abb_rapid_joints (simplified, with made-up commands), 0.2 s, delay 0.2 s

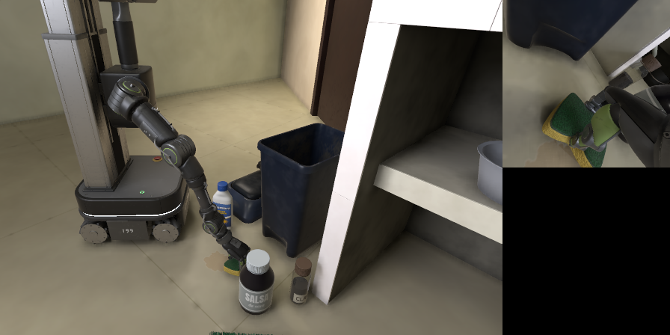R joints 57 25 20 43 -12 19 -1, 469 -319 27, 0 0 -100, 94 -34 0, 45, tips 16 10 114, 25 74 114, 7 69 115, -11 72 112, -28 67 99. Torso joints 265. Camera 424 -1157 934, 7 87 -49, 100 -6 4
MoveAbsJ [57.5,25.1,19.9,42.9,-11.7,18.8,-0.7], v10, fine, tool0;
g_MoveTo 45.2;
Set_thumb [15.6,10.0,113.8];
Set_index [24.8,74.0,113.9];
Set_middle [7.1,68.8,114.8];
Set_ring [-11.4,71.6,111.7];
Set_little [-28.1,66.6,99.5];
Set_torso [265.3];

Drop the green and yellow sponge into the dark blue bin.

MoveAbsJ [77.5,33.1,12.9,70.6,-9.5,28.0,-6.6], v600, fine, tool0;
g_MoveTo 29.7;
Set_thumb [16.1,24.1,113.2];
Set_index [24.7,71.9,113.9];
Set_middle [6.8,64.6,113.5];
Set_ring [-11.4,69.7,111.4];
Set_little [-27.9,65.5,99.4];
